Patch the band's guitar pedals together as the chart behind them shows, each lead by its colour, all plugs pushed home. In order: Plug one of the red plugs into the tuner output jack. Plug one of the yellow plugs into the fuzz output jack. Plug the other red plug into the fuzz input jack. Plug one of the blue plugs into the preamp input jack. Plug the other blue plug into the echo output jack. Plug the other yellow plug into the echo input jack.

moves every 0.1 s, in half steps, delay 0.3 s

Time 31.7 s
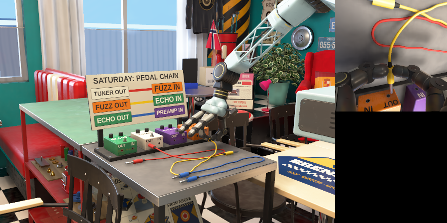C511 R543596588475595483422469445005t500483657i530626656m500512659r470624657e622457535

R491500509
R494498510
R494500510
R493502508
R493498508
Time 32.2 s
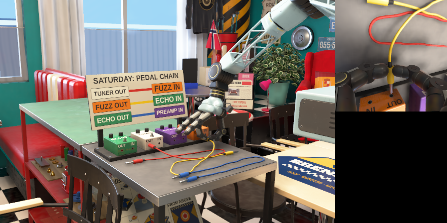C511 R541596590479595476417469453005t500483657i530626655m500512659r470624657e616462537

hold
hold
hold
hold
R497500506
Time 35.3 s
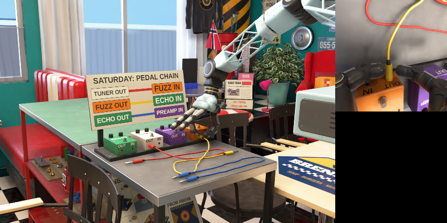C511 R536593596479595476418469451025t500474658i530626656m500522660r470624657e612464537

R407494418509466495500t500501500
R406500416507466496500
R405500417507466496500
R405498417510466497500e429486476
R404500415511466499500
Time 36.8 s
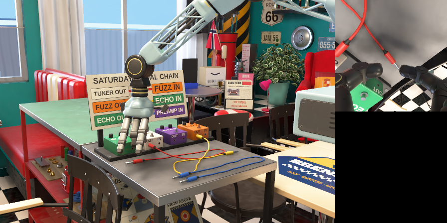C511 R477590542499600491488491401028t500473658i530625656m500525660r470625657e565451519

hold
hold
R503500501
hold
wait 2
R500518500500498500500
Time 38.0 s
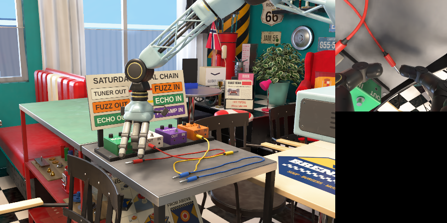C511 R477595542499600491491491401028t500473658i530625656m500525660r470625657e564456520

R500514500
hold
hold
R501506497t500502501m500497501
R503508496501500502500t500504501m500495501
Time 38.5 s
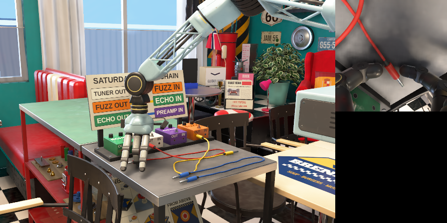C511 R477604542499600491493491401028t500474657i530625656m500525660r470625657e562461521

Rm500495500
Rm500494500
Rt500502501m500494500
Rt500502501m500495500
Rt500503501m500494500
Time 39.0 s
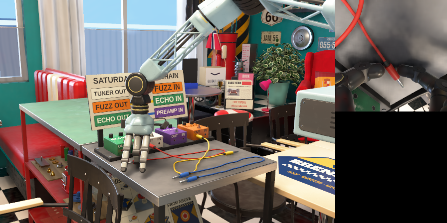C511 R477604543498600492493492401019t500477657i530625656m500520660r470625657e562460521

Rt500501499i500499501m500495497r500499501
Rt500506497i500496504m500488492r500495504
Rt500511494i500493506m500481487r500493506
Rt500511494i500493506m500482488r500493506
Rt500513494i500492506m500482490r500492506
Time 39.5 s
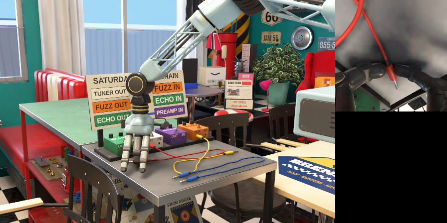C511 R477604542499600492493492401010t500479656i530624657m500512658r470624658e562460521

Rt500513495i500492506m500481490r500492506
R502490499500502500500i500492506r500492506
R504468495500504500500i500492505r500492505
R515444499496508502500i500492505m500480488r500492505
R532426510492514502500t500512493i500492505
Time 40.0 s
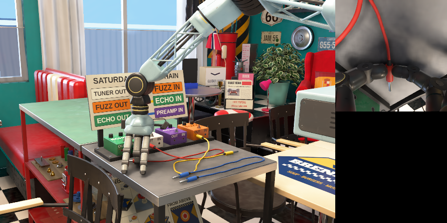C511 R477604542499600492492492401005t500482656i530612666m500511658r470612667e563460521

R558438528489520501500i500492505r500494504e573464523
R580466549486524503500i500492504r500494503e588486535
R595490561484526504500e593502539
R599498568484528504500i500496502r500499500e595512539
R598502566484528504500i500496502r500498501
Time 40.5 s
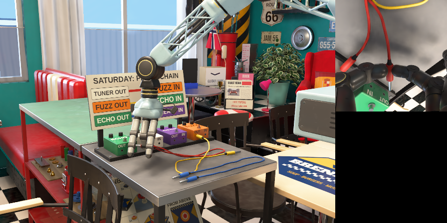C511 R489590547495599486478485404005t500482656i530601674m500511659r470602674e577450524

R597502564487526505500r500497501
R597502564487526505500
R597502564486526507500
R598504566486526507500r500498501
R598502566489526508500
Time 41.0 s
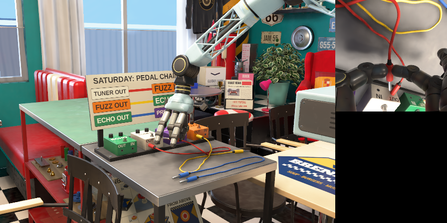C511 R515589565486596475455471415005t500482656i530595676m500511659r470597675e603453533

R597502564489526508500
R596502563489526508500
R590508564489528510500
R574518563490528512500
R547526555491526509500
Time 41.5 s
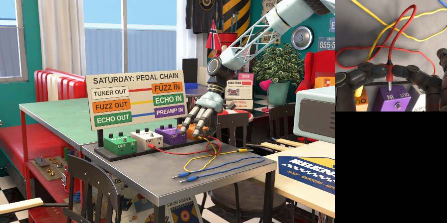C511 R541590583472591469439458433005t500482656i530595677m500511659r470595676e627460536

R515532537493520508500
R495526521496512505500
R495512507
hold
R499500498503500501500
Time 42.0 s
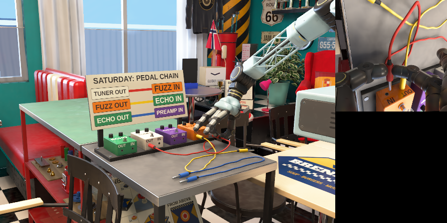C511 R551596595458585469431448450005t500482656i530595677m500511659r470595676e637473538

hold
hold
hold
R495498503496506497500
R490498507495512494500
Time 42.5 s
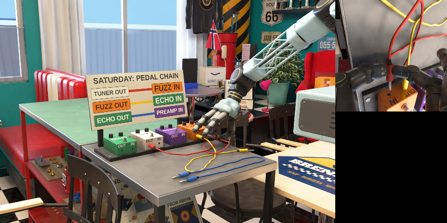C511 R551597595458586470431448450005t500482656i530595677m500511659r470595676e637473538

R489500510495508496500t500513492m500481488
R492500511
R494500510
R493500508
R493500508
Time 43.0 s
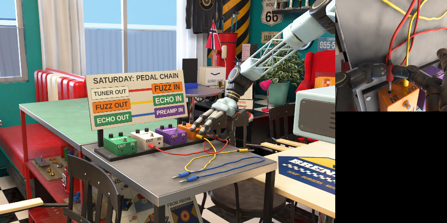C511 R549596597458586470427449456005t500482656i530595677m500511659r470595676e635474539

R495500507
hold
R499500503
hold
R500500500
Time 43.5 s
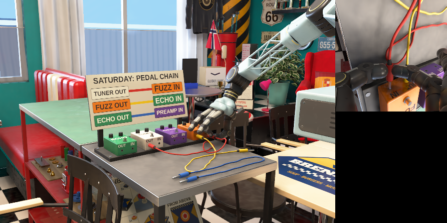C511 R548596599458586470427449455005t500482656i530595677m500511659r470595676e632476539

R500500500
R497500506
R490500512
R486500516
R484500522
R483502520
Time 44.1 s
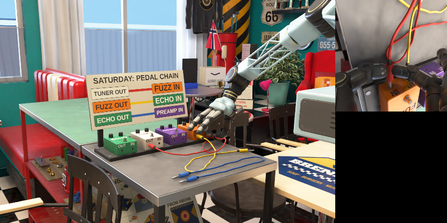C511 R547596600458586470427449455005t500482656i530595677m500511659r470595676e631476539

R484500522m500481490
R484500522
R485500519
R488500515t500512493m500479486
R490500512
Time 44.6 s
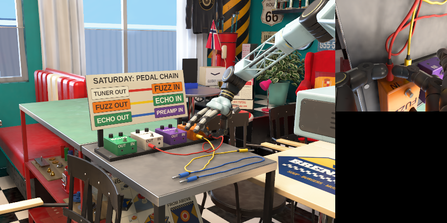C511 R544597604458586470427449455005t500482656i530595677m500511659r470595676e627480540

R496500505
R498500501
R498500501
hold
hold
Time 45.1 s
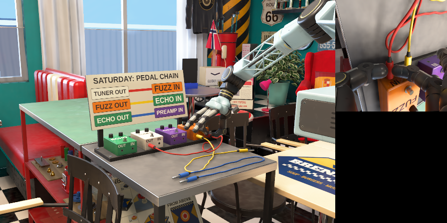C511 R544596605458586470427449455005t500482656i530595677m500511659r470595676e626481540

R498500501t500506497m500489494
R500500500t500499500m500499500
Rm500501500
hold
Rt500499500m500501500
R499500498t500498500
R499496498t500494500i500502499m500505500r500502499
R499490498t500491501i500516491m500511500r500516492
R500476496502494499500i500520488r500520488
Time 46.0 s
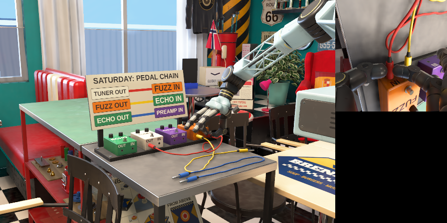C511 R544596605458586470427449455008t500481657i530595677m500513659r470595676e626481540

R500464487504484498500t500497501i500520487m500506501r500521486
R491460457506470495500t500501501i500515490r500514489e495454494
R480464427507458492500i500510493r500511491e488442490
R470478403509452491500i500507494
R464492392509452491500r500504497
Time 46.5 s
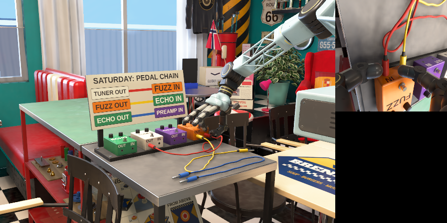C511 R544591603462587468430451448026t500473657i530614665m500523660r470615665e626474539

R464500388509452491500t500501500i500503497r500502498
R463498386510450493500i500503497r500501499
R463498386511450494500i500503497
R464500388512450496500i500503497
R464500388510452497500i500503497
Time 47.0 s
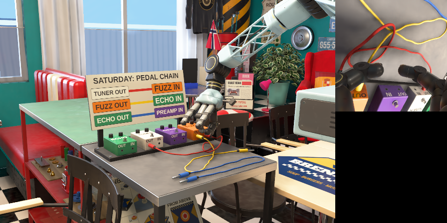C511 R537587578482592465453460421025t500475658i530620661m500523660r470624657e620460536

R464498388511452499500i500506494
R464498388512452501500e451458476
R464500388512450501500e449462475
R464500388512450501500
R465500390511452503500
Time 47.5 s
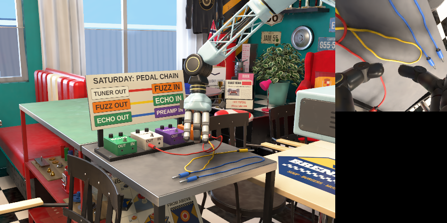C511 R526587545501596473499473404024t500475658i530618663m500523660r470624657e605443529

R472504404510452506500
R480508427510454506500
R488510459507464505500
R495510482505474504500
R501506497
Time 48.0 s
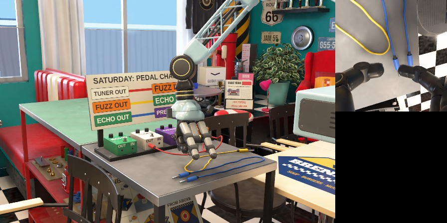C511 R518588518507599485540484410024t500475658i530619662m500523660r470624657e592435523

R501502502500496500500
hold
hold
R499518503497506499500
R498536505496510497500
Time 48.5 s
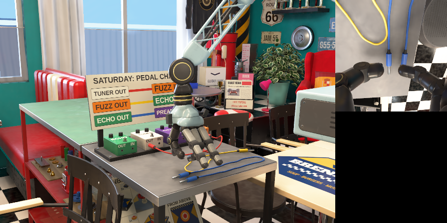C511 R517590513507599491558489420024t500475658i530619662m500523660r470624657e588434521

R499548507495510496500
R498548505496508497500
R499540503497504499500
R499528503
R497514504501500502500
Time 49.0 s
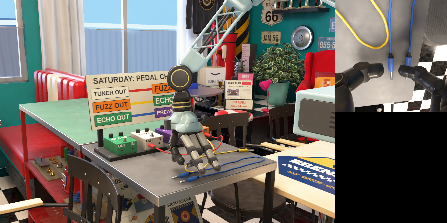C511 R517598514509599487553485417024t500475658i530619662m500523660r470624657e585442524

R498504505504500503500
R497502506504500503500e499498498
R497502506504500503500e499498498
R497502506505500502500e499496498
R497502506505500502500t500499501e496494497
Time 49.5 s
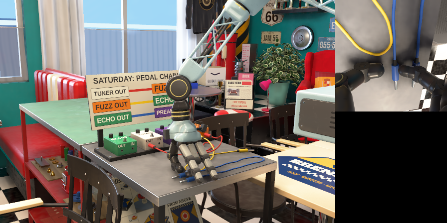C511 R516603515508599487552485416024t500476658i530619662m500523660r470624657e584445525

R498502505504500503500e495494496
R498502505504500503500
hold
Rt500498501
Rm500500499
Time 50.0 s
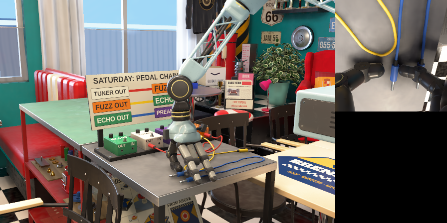C511 R515603517505599491552490415023t500476657i530619662m500523660r470624657e583444524

hold
Rt500500501m500499500
R498504501t500504500m500500501
R498506501
R500506500
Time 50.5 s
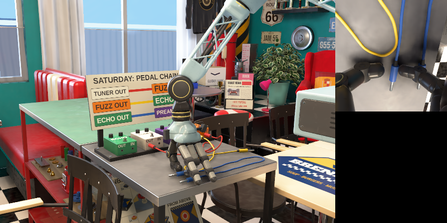C511 R515604517505600492552491415023t500476657i530619662m500523660r470624657e583443524

Rt500503501
Rm500500499
hold
Rt500502501
hold
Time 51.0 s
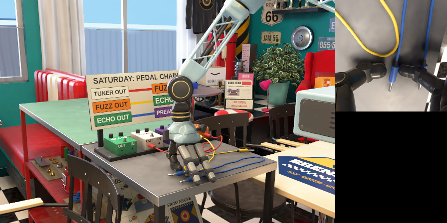C511 R515604518504600493552491415019t500480657i530619662m500523661r470624657e583443524

Rt500502501
hold
Rt500502501
hold
hold
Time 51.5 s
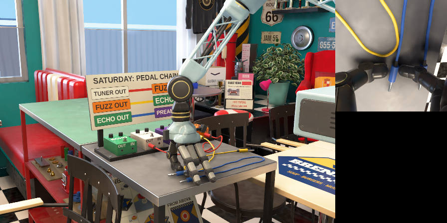C511 R515604518505600493552491415016t500484657i530619662m500523660r470624657e583443524

Rt500501501
Rt500501501
Rt500502501
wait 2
Rt500501501
Rt500501501
Rt500501501
Rt500501501
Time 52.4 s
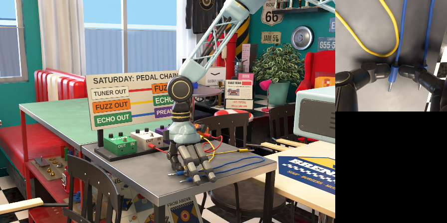C511 R515604518505600493552491415012t500487657i530619662m500523660r470624657e583444524

Rt500501501
R502500499t500501501
Rt500501499i500504496m500492497r500498502
Rt500506495i500501499m500483492r500494505
Rt500511492i500497502m500477487r500493506
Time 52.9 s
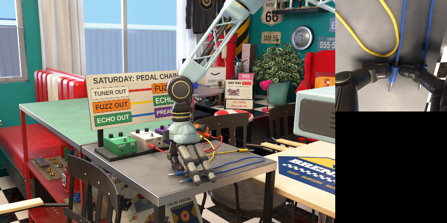C511 R515604517505600493552491415011t500489657i530619662m500523660r470624657e583444524

Ri500495504m500480489r500492506
Rt500512493i500495504m500480490r500492506
Ri500497502r500492506
Rt500513492i500498501r500492505
R501490497500502500500i500498501m500480489r500492505
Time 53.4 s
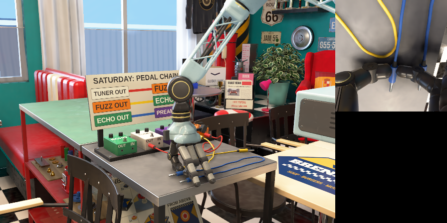C511 R515604517505600492552491415005t500489656i530611668m500518658r470615664e583444524

R502470495500506500500i500497502m500479489r500492505
R505448502497514499500i500495503r500492505
R513434516496526497500i500495503r500492505
R519440540495538498500i500497502r500492504
R520464564492548497500i500497501
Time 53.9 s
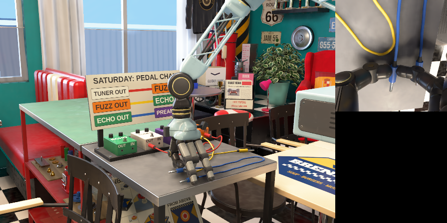C511 R515600517505600492549491414005t500490656i530608670m500518658r470605671e584441523

R521488584490556498500
R523500592490556498500r500498501
R523502592491556500500i500496502
R523502592492556502500i500495502
R523502592492556502500
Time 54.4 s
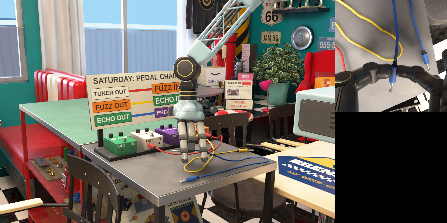C511 R521589535501599483504483401005t500490656i530602673m500518659r470596676e598438525

R522502590492554502500i500496502r500499500
R522504590493554504500
R522504590494556505500
R518508583496554505500
R508518572496548505500e524534515
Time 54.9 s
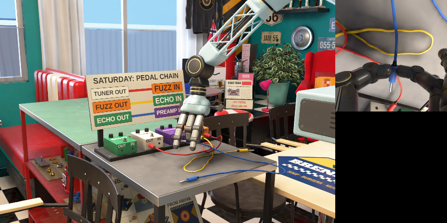C511 R526590560489597478454475415005t500490656i530596676m500518659r470594676e609446531

R496526554497540506500e515538515
R492528536498530505500e503530510
R492522520501520502500e497520506
Re499508503
hold
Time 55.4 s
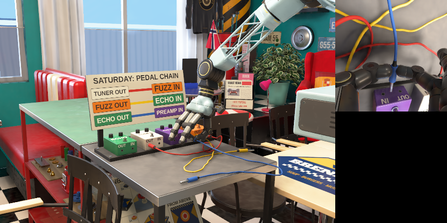C511 R528595577476595480425469442005t500490656i530595676m500518659r470594676e613455534

R501500497
hold
hold
Rt500513491i500507496r500507497
Ri500514492r500514492
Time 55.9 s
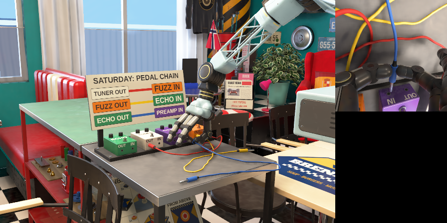C511 R527596578475595482422469445005t500490656i530595676m500518659r470594676e613456535

Ri500514492r500514492
Ri500514491r500514491
Ri500513491r500514491
Ri500513490r500512491
Ri500510492r500510493
Ri500508494r500508494
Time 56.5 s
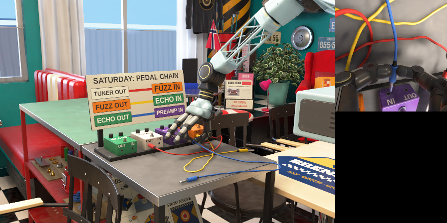C511 R527596578475595482423469445005t500490656i530609668m500518659r470608668e613456535

hold
hold
R504504507500494500500
R506508512501488502500
R502506512
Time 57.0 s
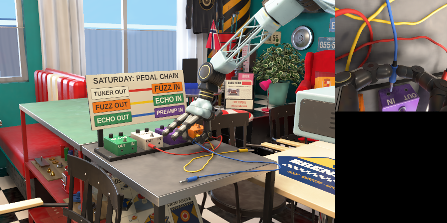C511 R527596578475595482423469445005t500490656i530626656m500518659r470625657e613456535

R497500511500496500500
R493498508
R495502507
R496502509
R495500507
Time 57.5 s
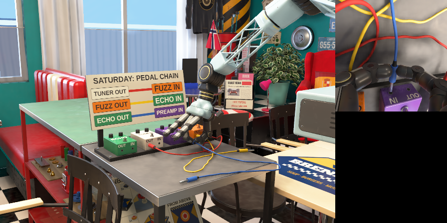C511 R527597581476595481426469440005t500490656i530625656m500518659r470625657e613460536

R496498505
hold
hold
R500500500
R498500501
